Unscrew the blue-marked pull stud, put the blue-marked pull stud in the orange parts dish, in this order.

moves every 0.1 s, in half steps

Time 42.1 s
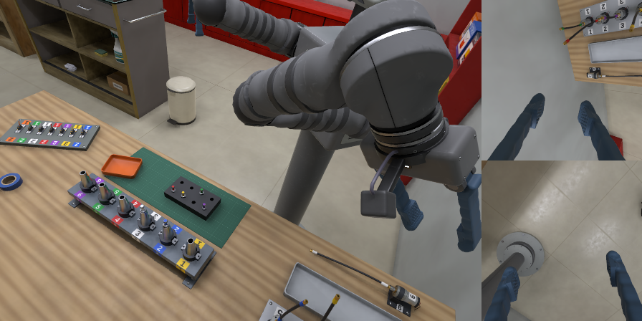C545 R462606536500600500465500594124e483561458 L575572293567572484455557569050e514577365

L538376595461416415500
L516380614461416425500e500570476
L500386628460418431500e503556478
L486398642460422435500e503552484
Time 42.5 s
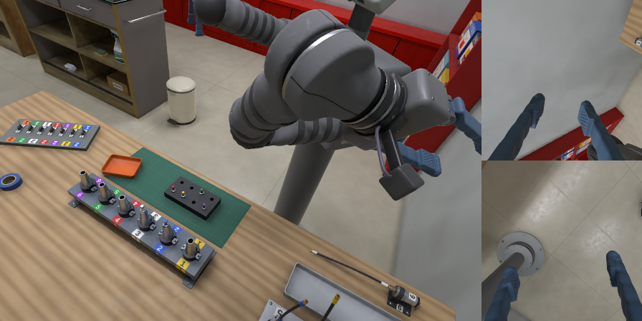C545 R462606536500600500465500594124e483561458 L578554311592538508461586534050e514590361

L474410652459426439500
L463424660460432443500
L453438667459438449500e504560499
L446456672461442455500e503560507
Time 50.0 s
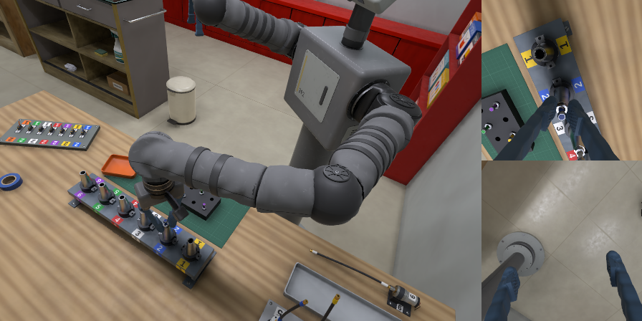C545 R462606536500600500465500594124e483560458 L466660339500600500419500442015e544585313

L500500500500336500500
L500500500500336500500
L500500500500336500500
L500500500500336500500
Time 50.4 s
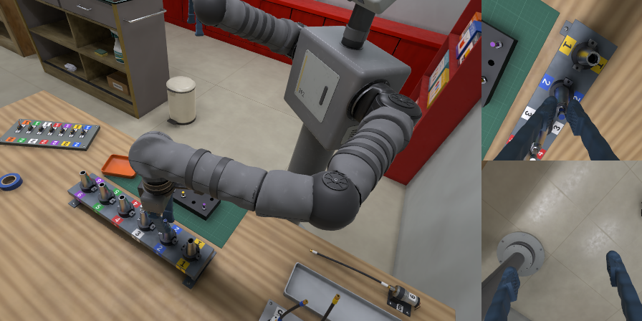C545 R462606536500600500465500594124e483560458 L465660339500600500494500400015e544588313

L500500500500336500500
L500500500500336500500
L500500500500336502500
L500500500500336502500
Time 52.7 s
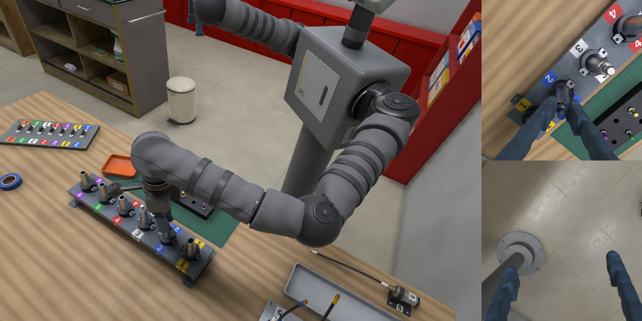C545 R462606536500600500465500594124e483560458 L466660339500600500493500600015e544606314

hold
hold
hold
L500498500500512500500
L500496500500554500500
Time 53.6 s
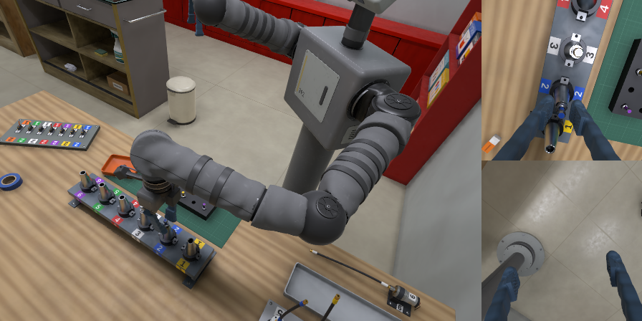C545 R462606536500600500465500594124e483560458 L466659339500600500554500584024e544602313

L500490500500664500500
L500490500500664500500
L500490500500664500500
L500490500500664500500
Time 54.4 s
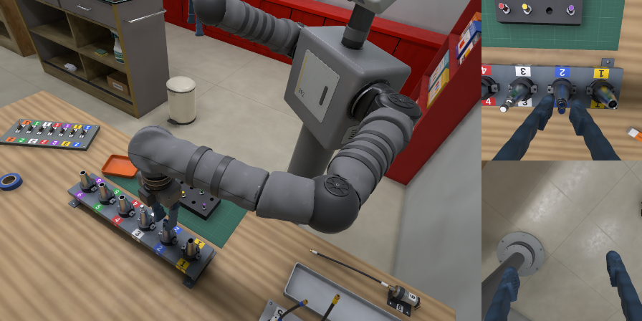C545 R462606536500600500465500594124e483561458 L466656339500600500571500429024e545590312

L500500500498664500500
L500500500500664500500
L500500500500664500500
L500500500500664500500
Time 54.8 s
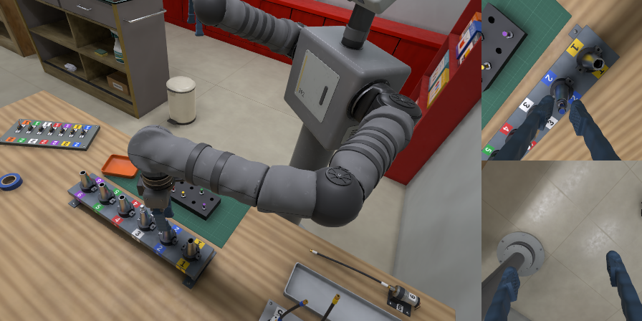C545 R462606536500600500465500594124e483561458 L466657339500600500489500401024e545585313

L500500500500666500500
L500500500500666500500e497484504
L500498500500664500500e497486504
L500500500500664500500
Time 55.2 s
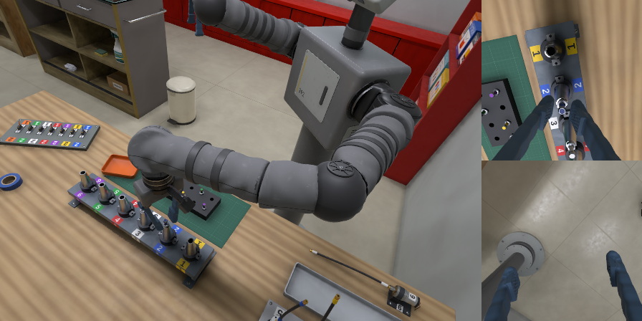C545 R462606536500600500465500594124e483561458 L466657339500600500415500447024e545582313

L500500500498664500500
L500500500498664500500
L500500500498662498500
L500498500500650498500
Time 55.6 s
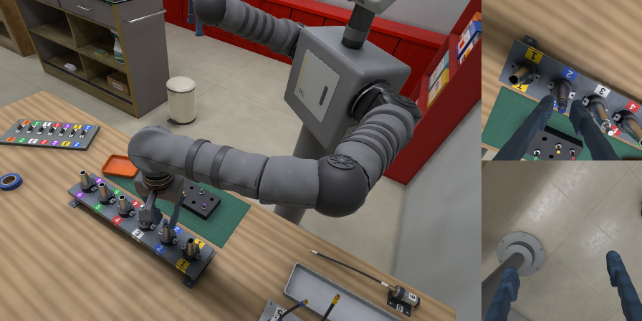C545 R462606536500600500465500594124e483560458 L466657340500600500405500532024e544579314

L500498500500628498476
L500500500500586500500
hold
L500500500500518500500
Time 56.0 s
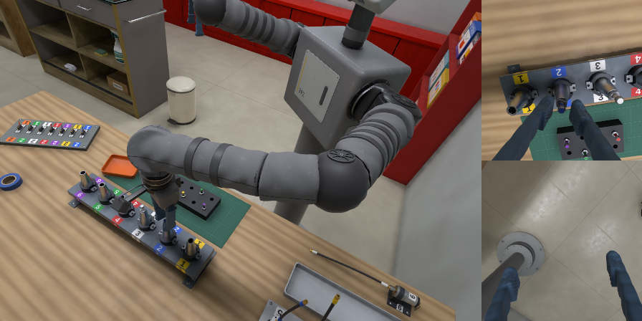C545 R462606536500600500465500594124e483561458 L466657340500600500437500578024e544578314

hold
hold
hold
hold
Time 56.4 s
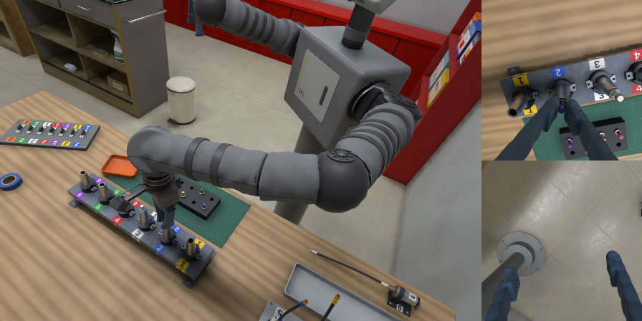C545 R462606536500600500465500594124e483560458 L466657339500600500439500579009e544578314

L500500500500488500500
L500500500500446500500
L500498500500400500500
L500498500500364500500
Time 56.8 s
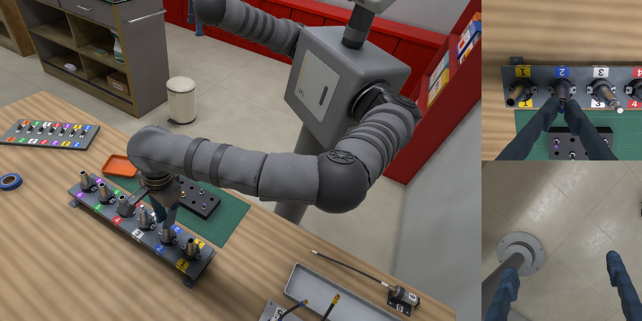C545 R462606536500600500465500594124e483560458 L466657339500600500418500557009e544578314

L500498500500348500500
L500498500500342502500
L500498500500340502500
L500498500500340502500
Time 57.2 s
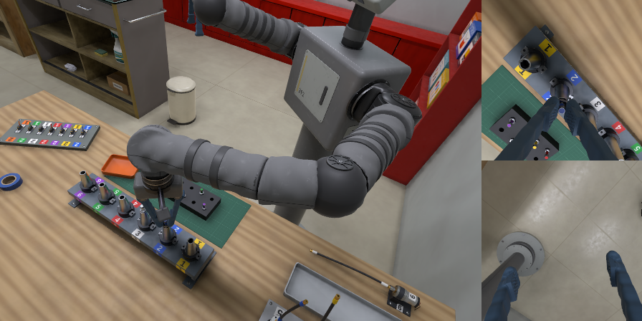C545 R462606536500600500465500594124e483560458 L466656339500600500403500475009e544580314

L500498500502340502500
L500498500502338502500
L500498500502338502500e503528494
L500498500500338500500
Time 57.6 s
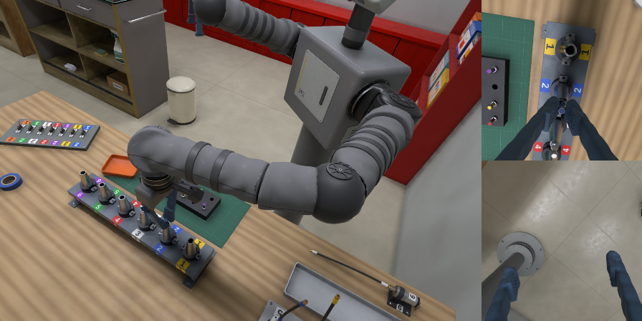C545 R462606536500600500465500594124e483560458 L465656339500600500457500410009e545584313

L500498500500340500500
L500500500500340500500
L502500500500340500500
L502500500502338500500
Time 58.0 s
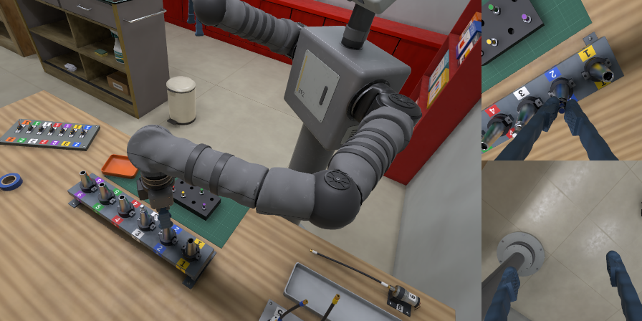C545 R462606536500600500465500594124e483560458 L465656339500600500542500409009e544588313

L502498500500338500500
L502498500500338500500
L500498500500340500500
L500498502500340502500
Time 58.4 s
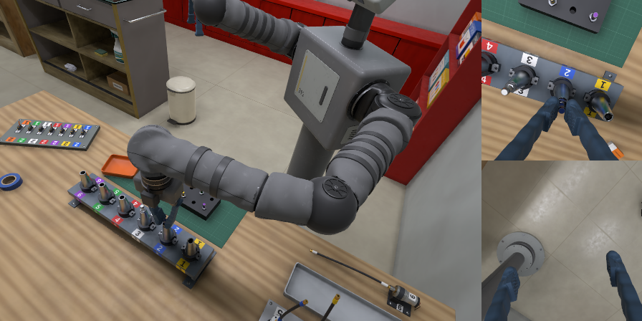C545 R462606536500600500465500594124e483560458 L466656339500600500597500474009e545591312

L500498502500340502500
L500496502500338502500
L500496502502338502500
L500494502502338500500e499538504
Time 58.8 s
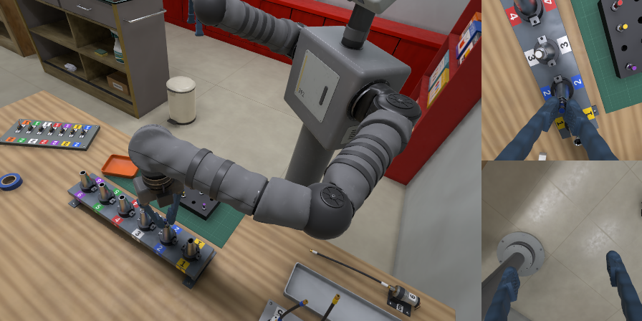C545 R462606536500600500465500594124e483560458 L466656339500600499581500558009e544596312

L500494502502340500500
L500494502502340500500
L500492500500350500500
L500492500500392502500
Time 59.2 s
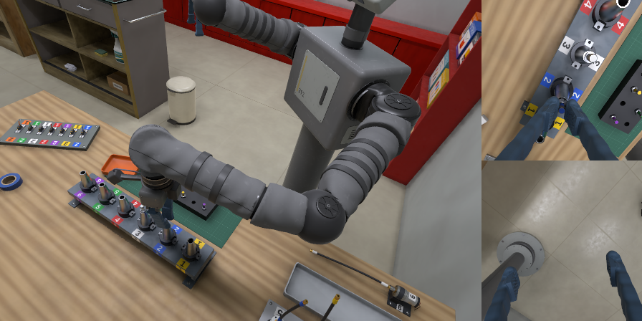C545 R462606536500600500465500594124e483560458 L466656339501600500511500599009e544602313

hold
hold
L500492500500492500500
hold
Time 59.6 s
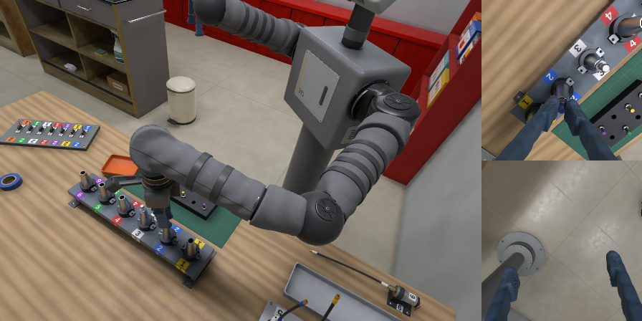C545 R462606536500600500465500594124e483560458 L466656339500600500493500600009e544604314

hold
L500492500500500500514
hold
hold
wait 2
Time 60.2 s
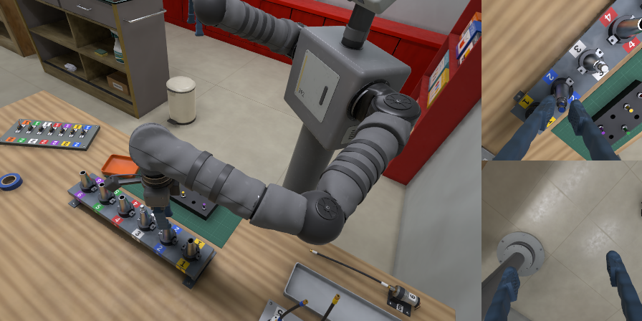C545 R462606536500600500465500594124e483561458 L465655339500600500493500600023e544603314

hold
L500504500500512500500
L500504500500554500500
L500504500500602500500
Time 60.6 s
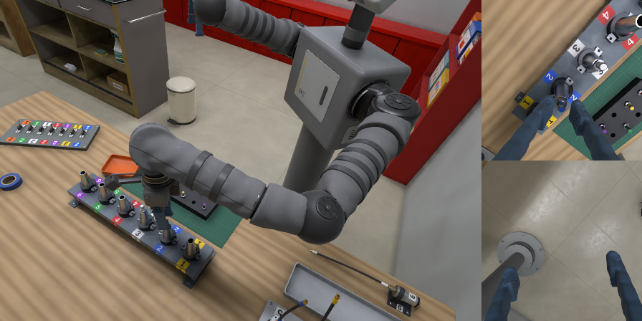C545 R462606536500600500465500594124e483561458 L465655339500600500501500600023e544602314

L500504500500638500500
L500502500500656500500
L500502500500662500500
L500502500500664500500
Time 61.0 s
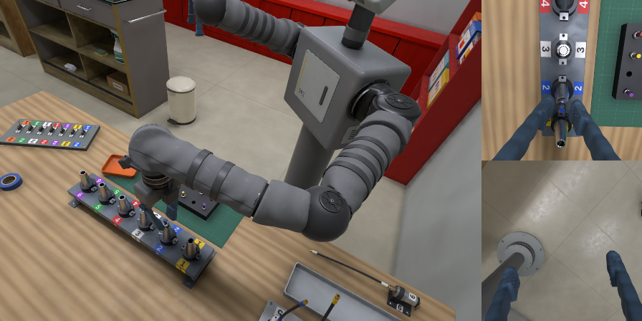C545 R462606536500600500465500594124e483561458 L466656339500600500571500570023e544598313

L500502500500664500500
L500502500500664500500
L500502500498664500500
L500502500498664500500
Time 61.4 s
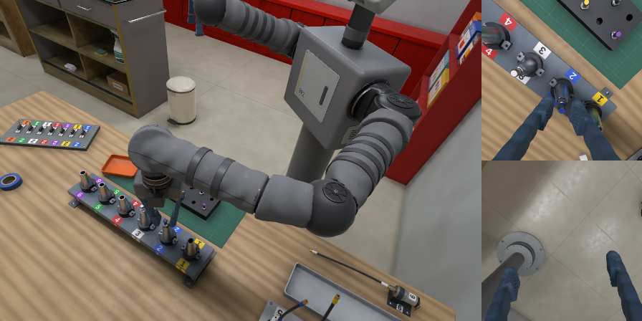C545 R462606536500600500465500594124e483561458 L466656339500600500599500489023e545593312

L500500500500664500500
L500500500500664498500
L500498500500664500500
L500500500500664500500
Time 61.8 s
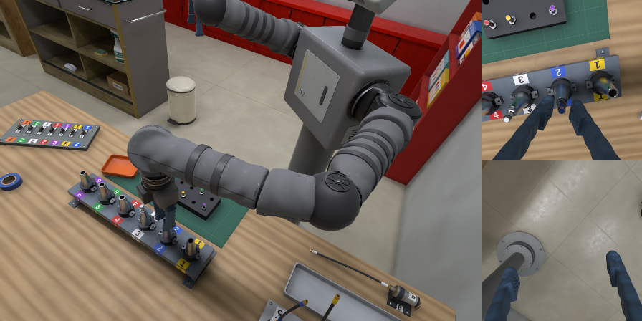C545 R462606536500600500465500594124e483561458 L466656339500600500553500415023e545588312

L500500500500664500500
L500500500500666500500
L500500500500666500500
L500500500500664500500
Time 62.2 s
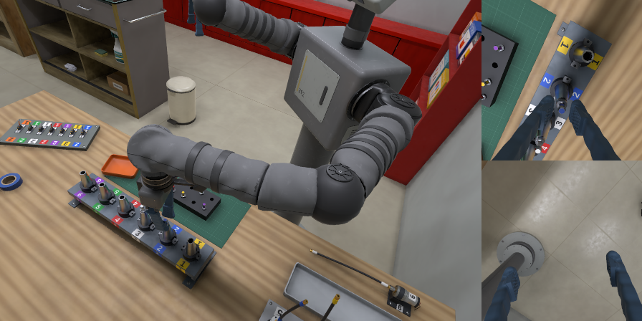C545 R462606536500600500465500594124e483561458 L466656339500600500467500406023e545584313

L500500500500664500500
L500500500500664500500
L500498500500664500500
L500498500500664500500e497488504
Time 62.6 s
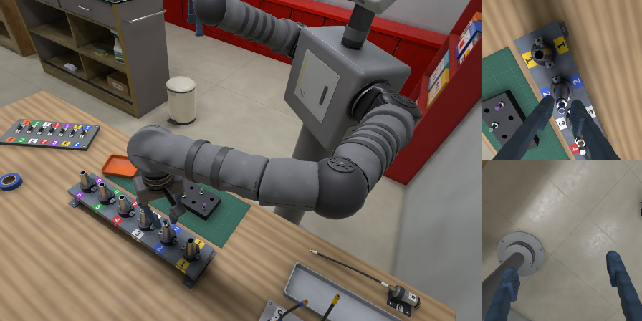C545 R462606536500600500465500594124e483561458 L466656339500600500406500467023e545581313

L500500500498664500500
L500500500498662500500
L500500500498650500500
L500500500500628498477
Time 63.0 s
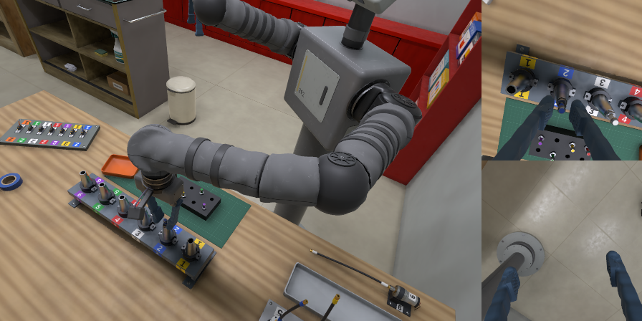C545 R462606536500600500465500594124e483561458 L466656339500600500414500551023e544578314

L500500500500586498500
hold
L500500500500518500500
L500500500
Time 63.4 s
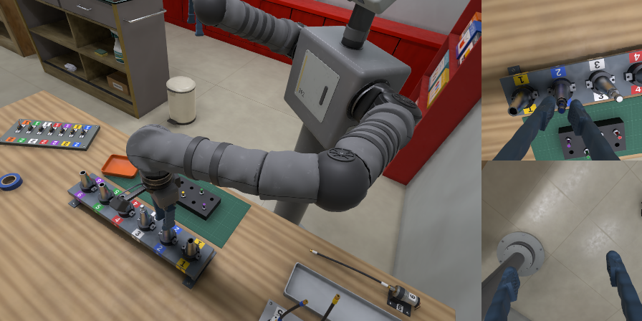C545 R462606536500600500465500594124e483561458 L466656339500600500439500579010e544577314

hold
L500500500500490500500
L500500500500448500500
L500500500500400500500
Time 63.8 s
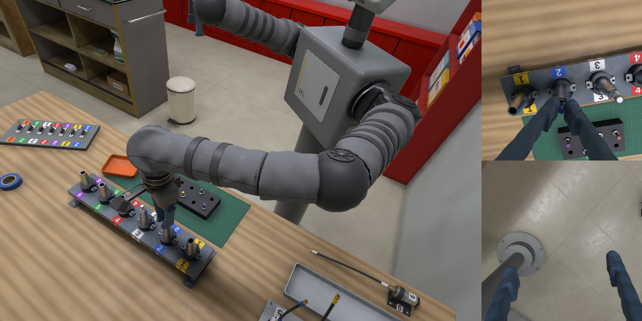C545 R462606536500600500465500594124e483561458 L466656339500600500434500575009e544578314

L500500500500364500500
L500500500500348500500
L500500500500342502500
L500500500500340502500
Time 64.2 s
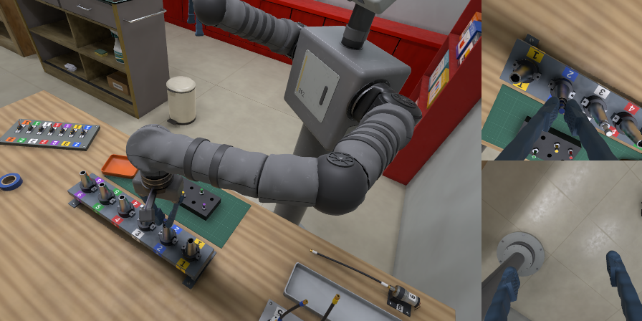C545 R462606536500600500465500594124e483561458 L466656339500600500400500508008e544579314

L500500500500338502500
L500500500502338502500
L500500500502338502500
L500500500500340502500
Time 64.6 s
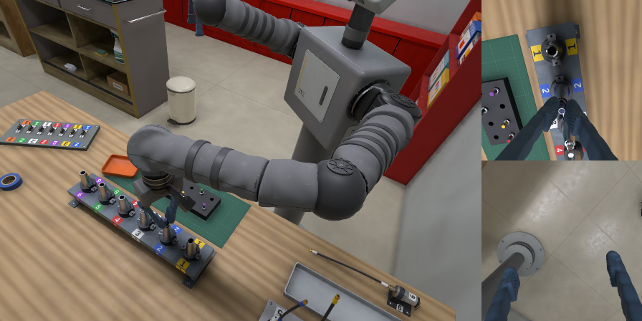C545 R462606536500600500465500594124e483560458 L466656339500600500430500428008e545582313

L500500500500340500500
L500500500500340500500e500528498
L500500500502338500500
L500500500500338500500
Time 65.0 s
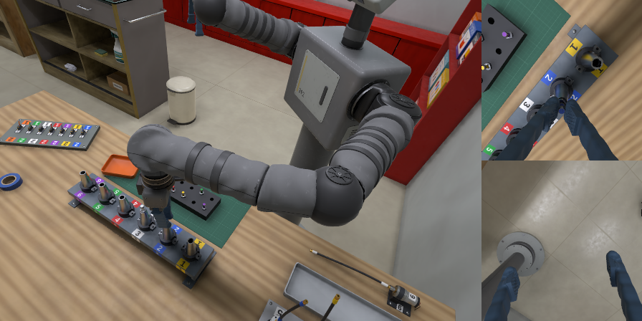C545 R462606536500600500465500594124e483560458 L466656339500600500510500401008e545586313

L500500500500338500500
L500500500500338500500
L500500500500340502500
L500500500500340502500
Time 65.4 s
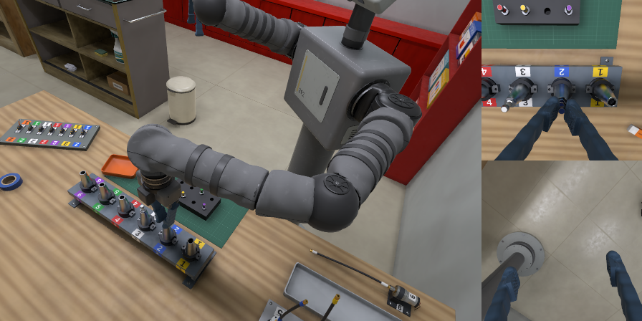C545 R462606536500600500465500594124e483560458 L466656339500600500583500445008e545590312

L500498500500340502500
L500498500502338500500
L500496500502338500500
L500496500502338500500
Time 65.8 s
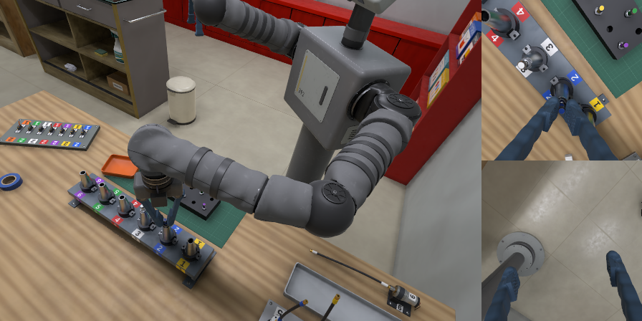C545 R462606536500600500465500594124e483560458 L466656339500600500596500528008e544594312

L500496500500340500500
L500494500500340500500
L500494500500340500500
L500492500500350502500e499536506
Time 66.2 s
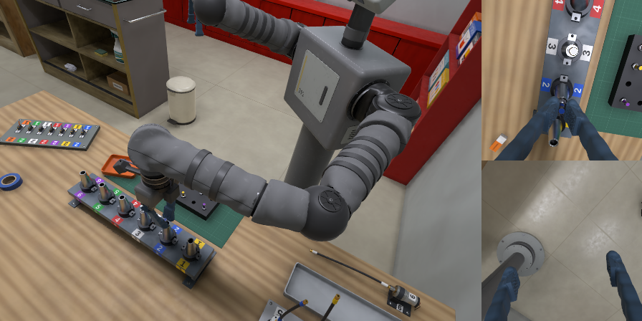C545 R462606536500600500465500594124e483560458 L466656339501600500540500592009e544599313

L500492500500392502500
L500494500500438502500
hold
hold
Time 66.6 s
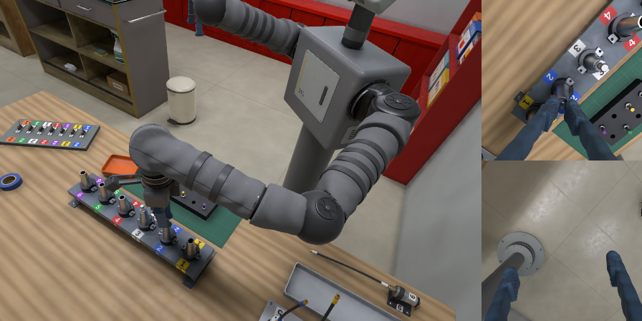C545 R462606536500600500465500594124e483560458 L466656339500600500494500600009e544603314

hold
hold
L500494500500500500515
hold
hold
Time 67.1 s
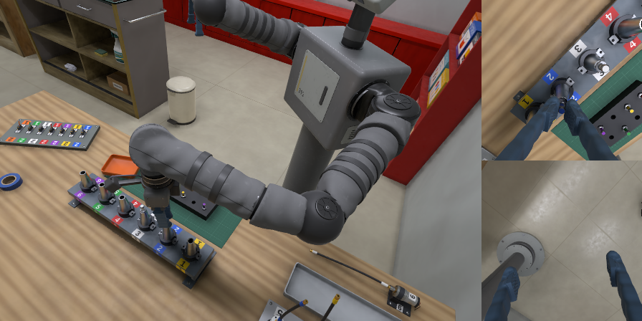C545 R462606536500600500465500594124e483561458 L465655339500600500493500600012e544603314

hold
L502500500
hold
L502502500500512500500
L500502500500556500500
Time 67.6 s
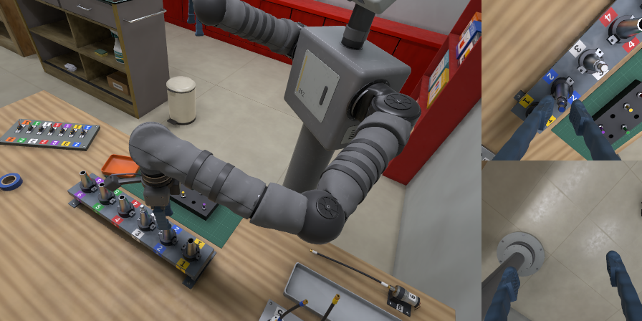C545 R462606536500600500465500594124e483561458 L466655339500600500494500600024e544602314

L500502500500602500500
L500502500500640498500
L500502500500656498500
L500502500500662500500
